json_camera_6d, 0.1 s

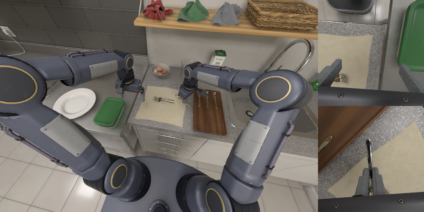R 160 -31 712, 0 59 81, -73 55 -40, 5. L -143 -45 627, 0 59 81, -98 -17 12, 110. Base. Head 11 54. Camera 636, 0 -59 -81
{"right": {"position": [0.160, -0.031, 0.712], "rotation": [0.680, 0.589, -0.436, -0.733, 0.549, -0.402], "gripper": 0.005}, "left": {"position": [-0.143, -0.045, 0.627], "rotation": [-0.211, 0.789, -0.577, -0.978, -0.170, 0.125], "gripper": 0.110}, "base": [0.000, 0.000, 0.000], "head": [0.199, 0.937]}

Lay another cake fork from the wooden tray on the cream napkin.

{"right": {"position": [0.120, -0.044, 0.731], "rotation": [0.787, 0.499, -0.363, -0.617, 0.638, -0.460], "gripper": 0.000}, "left": {"position": [-0.143, -0.045, 0.627], "rotation": [-0.211, 0.789, -0.578, -0.978, -0.169, 0.125], "gripper": 0.110}, "base": [0.000, 0.000, 0.000], "head": [0.199, 0.937]}
